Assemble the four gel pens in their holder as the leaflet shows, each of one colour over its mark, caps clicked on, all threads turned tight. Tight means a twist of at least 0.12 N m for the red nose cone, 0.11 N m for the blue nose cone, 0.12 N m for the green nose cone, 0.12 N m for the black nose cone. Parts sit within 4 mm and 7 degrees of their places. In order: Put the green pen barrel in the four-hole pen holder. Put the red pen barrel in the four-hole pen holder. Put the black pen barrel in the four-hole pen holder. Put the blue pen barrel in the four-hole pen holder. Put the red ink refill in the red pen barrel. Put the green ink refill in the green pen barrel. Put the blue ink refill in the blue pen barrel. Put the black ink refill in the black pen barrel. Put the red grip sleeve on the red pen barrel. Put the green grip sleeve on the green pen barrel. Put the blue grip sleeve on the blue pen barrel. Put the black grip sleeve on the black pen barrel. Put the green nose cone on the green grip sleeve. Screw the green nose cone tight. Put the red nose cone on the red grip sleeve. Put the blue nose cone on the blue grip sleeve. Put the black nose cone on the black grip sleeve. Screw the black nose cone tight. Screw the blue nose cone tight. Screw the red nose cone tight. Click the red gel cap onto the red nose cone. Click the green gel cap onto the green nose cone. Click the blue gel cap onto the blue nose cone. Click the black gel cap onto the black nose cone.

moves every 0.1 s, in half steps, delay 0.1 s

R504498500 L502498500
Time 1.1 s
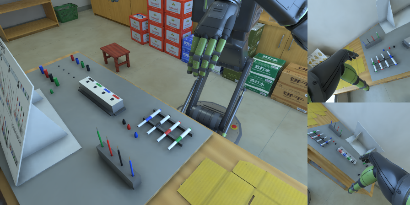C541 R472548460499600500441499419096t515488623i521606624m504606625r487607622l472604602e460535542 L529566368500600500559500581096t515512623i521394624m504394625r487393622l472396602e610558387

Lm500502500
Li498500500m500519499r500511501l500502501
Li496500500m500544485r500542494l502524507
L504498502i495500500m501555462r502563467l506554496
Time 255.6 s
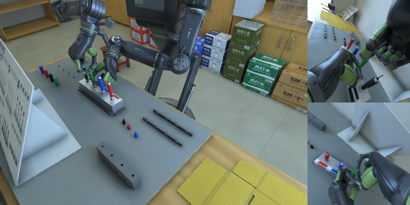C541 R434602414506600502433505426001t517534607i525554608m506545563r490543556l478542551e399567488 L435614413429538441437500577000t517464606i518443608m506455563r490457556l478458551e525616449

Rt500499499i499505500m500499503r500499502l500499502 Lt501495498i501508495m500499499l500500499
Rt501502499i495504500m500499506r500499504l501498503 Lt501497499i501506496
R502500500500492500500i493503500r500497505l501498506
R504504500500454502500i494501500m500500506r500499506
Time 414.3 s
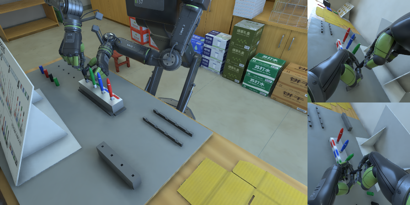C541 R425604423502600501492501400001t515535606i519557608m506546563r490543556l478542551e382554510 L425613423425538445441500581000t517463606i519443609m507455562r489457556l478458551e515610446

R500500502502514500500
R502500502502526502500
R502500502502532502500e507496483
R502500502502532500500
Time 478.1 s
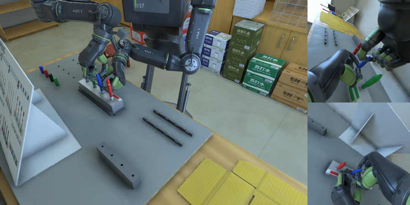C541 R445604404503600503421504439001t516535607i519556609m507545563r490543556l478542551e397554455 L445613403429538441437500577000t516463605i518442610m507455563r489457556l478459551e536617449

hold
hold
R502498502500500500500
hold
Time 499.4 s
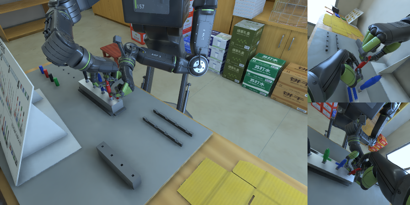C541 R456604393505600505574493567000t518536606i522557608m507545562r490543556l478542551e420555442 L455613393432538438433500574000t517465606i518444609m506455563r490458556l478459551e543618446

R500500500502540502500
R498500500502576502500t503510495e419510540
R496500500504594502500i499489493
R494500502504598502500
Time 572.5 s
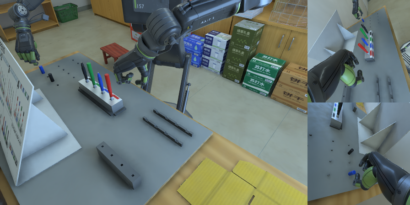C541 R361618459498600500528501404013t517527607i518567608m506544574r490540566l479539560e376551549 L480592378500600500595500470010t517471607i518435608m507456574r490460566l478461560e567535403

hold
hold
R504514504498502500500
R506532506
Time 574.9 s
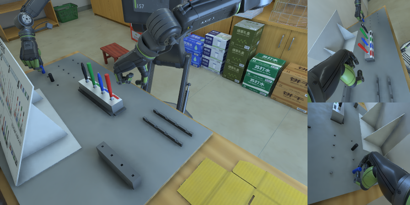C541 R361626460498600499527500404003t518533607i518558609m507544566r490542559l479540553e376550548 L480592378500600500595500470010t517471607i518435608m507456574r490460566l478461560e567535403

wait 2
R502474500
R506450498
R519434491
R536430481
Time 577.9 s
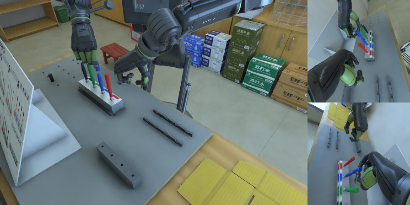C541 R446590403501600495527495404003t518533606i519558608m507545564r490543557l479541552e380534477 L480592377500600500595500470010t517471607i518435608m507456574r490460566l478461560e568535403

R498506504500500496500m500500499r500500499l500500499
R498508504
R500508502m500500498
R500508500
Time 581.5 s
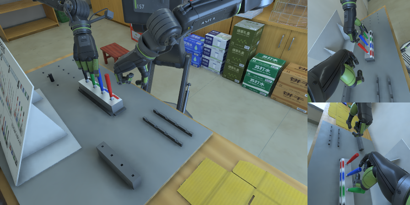C541 R445597403503600496527495404012t517527606i517566608m507544568r490542560l478540555e379539477 L480592377500600500595500470010t517471607i518435608m507456574r490460566l478461560e568535403

R458462527500496500500r500498504l501499504
R428482545502492500500r500498503
R405500557502490502500r500500502
R395510564502488502500r500500502
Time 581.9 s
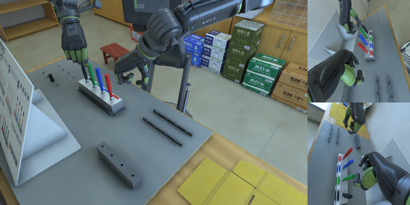C541 R434591410502600496531496405013t517527606i517567608m507544574r490539564l479539559e375536488 L480592377500600500595500470010t517471607i518435608m507456574r490460566l478461560e568534403

R395516564502488502500
R397524562502488502500
R399530558502488502500
R401540556504488502500
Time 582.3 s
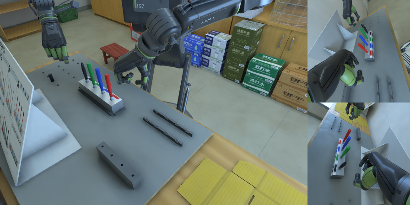C541 R411596423501600497539497408013t517527606i517567608m507544574r490540565l479539559e369542512 L480592378500600500595500470010t517471607i518435608m507456574r490460566l478461560e568534403

R403546557502488502500
R405552557502486504500
R407552555502488504500
R422552546502490504500
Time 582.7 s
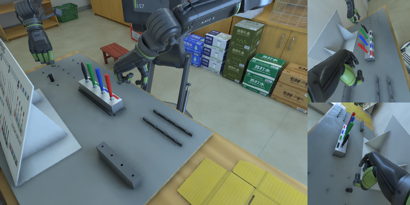C541 R389606436499600499547500412013t517527606i517567608m507544574r490540565l479539559e370547528 L480592378500600500595500470010t517471607i518435608m507456574r490460566l478461560e567535403

R441550535502492502500
R468542522
R489532509500498502500
R500516502
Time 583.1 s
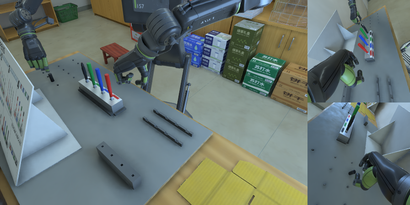C541 R378617442498600500550501414013t517527606i517567608m507544574r490540565l479539559e371548533 L480592378500600500595500470010t517471607i518435608m507456574r490460566l478461560e567535403

R502504500
hold
hold
R504514500
R504532500500500498500
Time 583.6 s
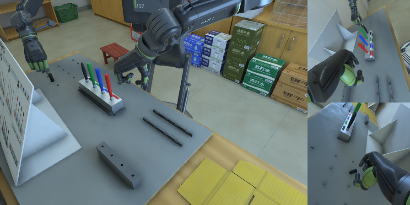C541 R378618442498600500551501414013t517527606i517567608m507544574r490540565l479539559e371548533 L480592378500600500595500470010t517471607i518435608m507456574r490460566l478461560e567535403

R504536500
R504530500t500505500i500495500
R502516502
Ri501495500
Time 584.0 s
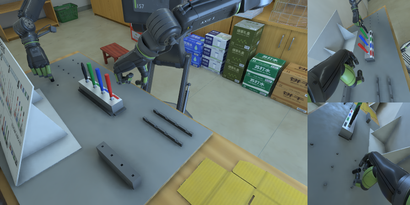C541 R378626442499600500551501414011t517528606i517566608m507544574r490540565l479539559e370549530 L480592377500600500595500470010t517471607i518435608m507456574r490460566l478461560e567535403

Rt500502500i501495500
Ri501495500
Rt500502500i500495500
Rt500500499i500498499
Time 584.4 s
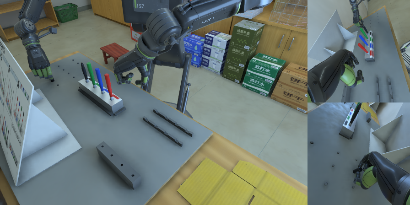C541 R378626442499600500551501414004t517532607i518560608m507544574r490540565l479539559e370549530 L480592378500600500595500470010t517471607i518435608m507456574r490460566l478461560e567535403

Rt501503497i501497497m500500498r500501498l500500498
Rt501506497i501495496m500500497r500500497
Rm500500497r500500497l501500497
Rt500506498i501493497m500500497r500500497
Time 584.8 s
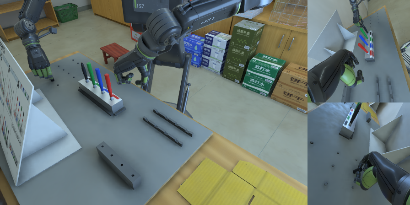C541 R378626442499600500551501414003t518533606i519559608m507544572r490540564l479539558e370549530 L480592377500600500595500470010t517471607i518435608m507456574r490460566l478461560e567535403

Ri501492497m500500497r500500497l501501497
Rm500500497r500500497
Rm500500497r500500497l500500498
Rm500500497r500501497l500500498
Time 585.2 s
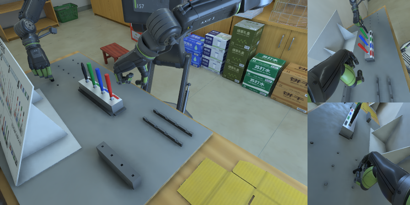C541 R378626442499600500551501414003t518533606i518558608m507544568r490540560l479540555e370549530 L480592378500600500595500470010t517471607i518435608m507456574r490460566l478461560e567535403

hold
Rm500500497l500501498
hold
Rm500501498r499501499l500501499
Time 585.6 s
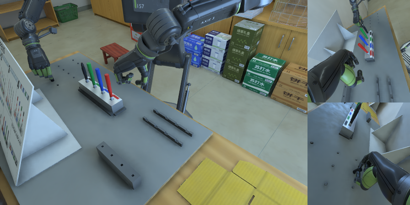C541 R378626442499600500551501414003t518533606i518558608m507544565r491541557l479540552e370549530 L480592378500600500595500470010t517471607i518435608m507456574r490460566l478461560e567535403

R502494500
R502472500
R506448500r500502499l500501499
R525432494498500500500
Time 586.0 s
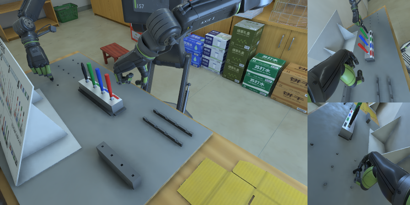C541 R378623442499600500551501414003t518533606i518558608m507545563r490542557l478541551e370549531 L480592377500600500595500470010t517471607i518435608m507456574r490460566l478461560e567535403

R547426486
R574424472498500500500
R597426463
R610426458498500498500
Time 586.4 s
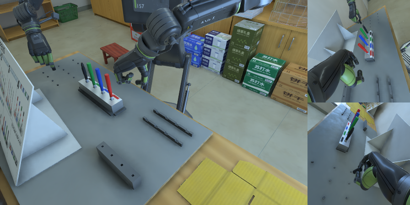C541 R390608437499600498551499414003t518533606i518558608m507545563r490543556l478542551e371548532 L480592378500600500595500470010t517471607i518435608m507456574r490460566l478461560e567535403

R610426458
R609424460498500498500e495480431
R605428462496500498500e498476424
R591446467e499476432
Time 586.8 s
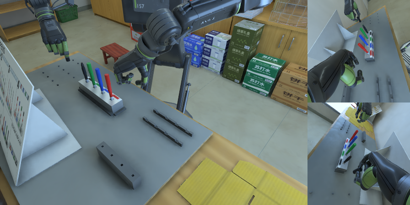C541 R413592428500600496551497414003t518533606i518558608m507545563r490543556l478542551e369545520 L480592377500600500595500470010t517471607i518435608m507456574r490460566l478461560e567535403

R570472475
R541498485
R516518495
R504518502
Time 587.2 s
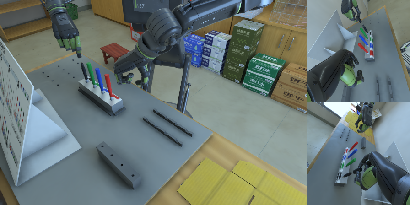C541 R426588423501600496551496414003t518533606i518558608m507545563r490543556l478542551e369541507 L480592377500600500595500470010t517471607i518435608m507456574r490460566l478461560e567534403

R502506504498500500500
hold
hold
Rt500508496i502491495
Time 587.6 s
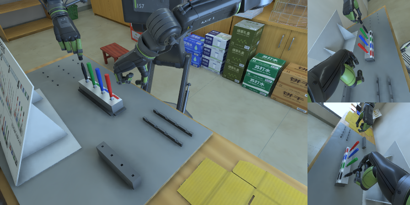C541 R426590423501600495551495414003t518533606i518558608m507545563r490543556l478542551e369542508 L480592378500600500595500470010t517471607i518435608m507456574r490460566l478461560e567534403

R500502500500500498500t501512494i503487492l500500501
R498506500500500496500t501513493i503486491
R498510500t501514493i503485491
R502510502
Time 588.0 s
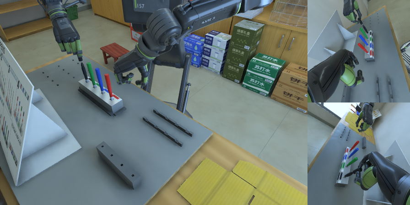C541 R425591423503600495551494414003t517533606i518558608m507545563r490543556l478542551e369543508 L480592377500600500595500470010t517471607i518435608m507456574r490460566l478461560e567534403

R504508502
R504508502
R502508500
R502508500
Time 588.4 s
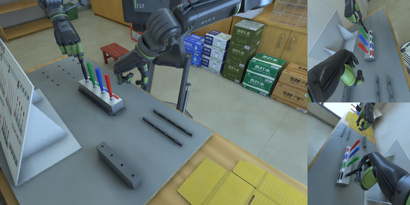C541 R425593423503600495551494414003t517533606i519558609m507545563r490543556l478542551e369544508 L480592377500600500595500470010t517471607i518435608m507456574r490460566l478461560e567534403

R502510502
R502510502
R502508502
R502508500
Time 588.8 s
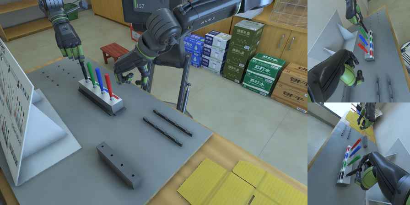C541 R425596423503600495551495414003t517533606i519558609m507545563r490543556l478542551e369544508 L480592377500600500595500470010t517471607i518435608m507456574r490460566l478461560e567534403

R502508500
R502508502
R502508502
R502508502
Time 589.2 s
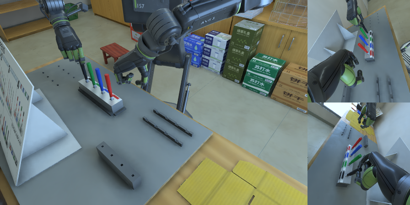C541 R425598423503600495551494414003t517533606i519558609m507545563r490543556l478542551e369545508 L480592377500600500595500470010t517471607i518435608m507456574r490460566l478461560e567534403

R502510502
R502514502
Rt503514494l501500500
hold
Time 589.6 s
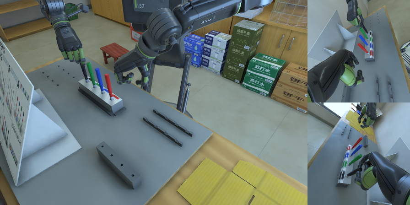C541 R426599423503600494551494414003t517534606i519558608m507545563r490543556l478542551e369546508 L480592378500600500595500470010t517471607i518435608m507456574r490460566l478461560e567534403

hold
R500506504t501507497i501492496 L507486515t500505500i499495500
R500502504t499500500i500499500l499500500 L512474531
Rt500498500i500502500 L517460543
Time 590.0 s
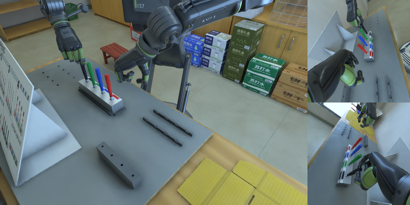C541 R426599423503600495551494414003t517533606i519558608m507545563r490543556l478542551e369546507 L480591379500600500595500470011t517472607i517434608m507456574r490460566l478461560e568534404

Rt500495500i500504500 L520456552
Rt500493502i499508500m500499503r500499502l501499502 L517462543
R502494502t500495500i498506499m500499506r500500504l501499503 L512474529
R502474500t500499500m500500506r500499505l501498505 L507486515
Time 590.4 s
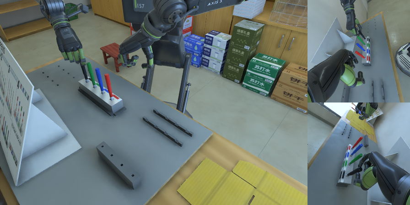C541 R425599423503600495551495414012t517528607i519565608m507544565r490543557l478541552e369546508 L484583388500600499595500470017t517475607i517430608m507456574r490460566l478461560e575529406

R502450502t500497499i499504499m499500506r500497505l500500503
R507426515t500498500m499500505r500497504l501499505 L502498502
R514412531t500498500m500500504r500498503l501499503
R519404544r500500502l501499503e498470528
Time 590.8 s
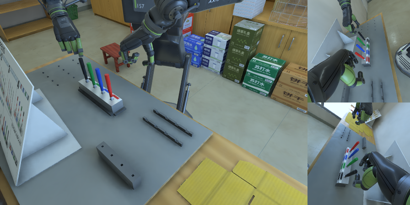C541 R426590424503600495551494414016t517525606i517569607m506544572r490540563l478540557e369543509 L484582389500600500595500470017t517475607i517430608m507456574r490460566l478461560e576528407

R520408550r500500502
R515430541m500500501
R512456527r500501501
R507478513
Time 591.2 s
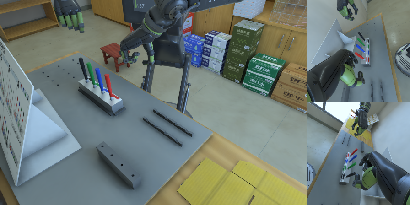C541 R429571434503600494550494414017t517524606i517570607m506544574r490540565l479539560e369538514 L485582390500600500595500470017t517475607i517430608m507456574r490460566l478461560e576528407

hold
L502498502
Le500492502
hold
